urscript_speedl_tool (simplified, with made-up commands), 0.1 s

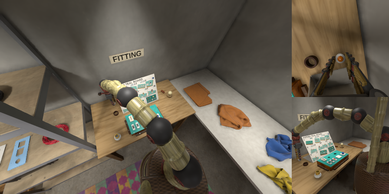R -347 872 572, 0 100 0, -23 0 97, 35. Base. Camera 913, 0 80 60, 100 0 0

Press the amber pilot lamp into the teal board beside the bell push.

speedl(in_tool([0.035, -0.087, -0.114, 0.00, 0.00, 0.00]), a=5)
rq_move(209)
set_base([0.000, 0.000, 0.00])
